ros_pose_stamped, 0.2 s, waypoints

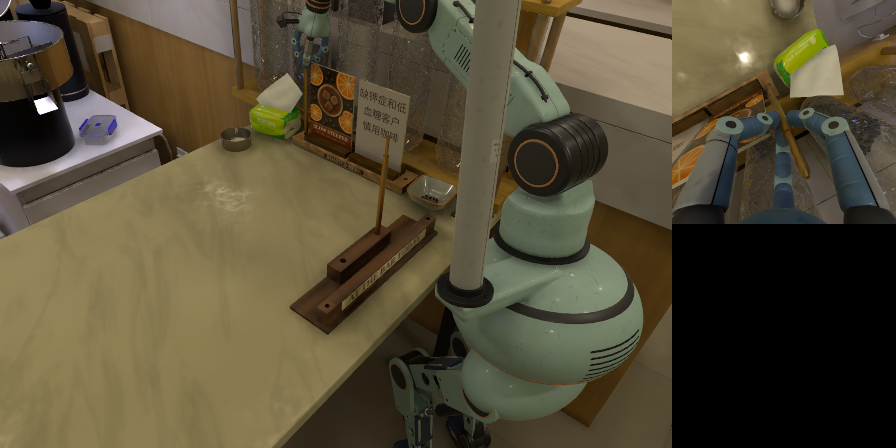R 700 141 245, 22 9 -97, 85 -51 14, 6, tips 0 -13 145, 11 5 145, -8 3 143. Base. Camera -519 661 749, 69 -36 -63, -43 -90 3
pose: {position: {x: 0.6996, y: 0.1413, z: 0.2455}, orientation: {x: 0.861, y: 0.494, z: 0.120, w: 0.015}}
gripper: {position: 0.0064}
thumb: {thumb_x: 0.0000, thumb_y: -0.0133, thumb_z: 0.1453}
index: {index_x: 0.0108, index_y: 0.0051, index_z: 0.1446}
middle: {middle_x: -0.0078, middle_y: 0.0030, middle_z: 0.1429}
base: {forward: 0.0000, left: 0.0000, turn_left: 0.000}

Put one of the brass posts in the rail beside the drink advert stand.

pose: {position: {x: 0.7001, y: 0.1390, z: 0.2446}, orientation: {x: 0.861, y: 0.494, z: 0.119, w: 0.015}}
gripper: {position: 0.0000}
thumb: {thumb_x: 0.0000, thumb_y: 0.0031, thumb_z: 0.1359}
index: {index_x: -0.0030, index_y: -0.0046, index_z: 0.1357}
middle: {middle_x: 0.0035, middle_y: -0.0076, middle_z: 0.1338}
base: {forward: -0.0001, left: 0.0001, turn_left: 0.000}
